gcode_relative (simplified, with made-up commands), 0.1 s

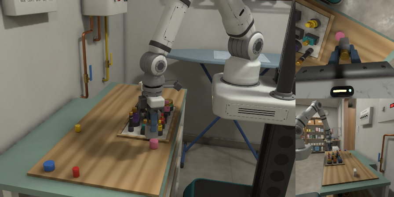R 381 343 110, 0 0 -100, -49 87 1, 25. Base. Camera 237 1168 544, 18 -91 -37, -98 -20 2

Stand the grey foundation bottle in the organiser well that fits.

G91 G1 X3.0 Y-10.8 Z3.5 A0.0 B0.1 C3.9 S22.2
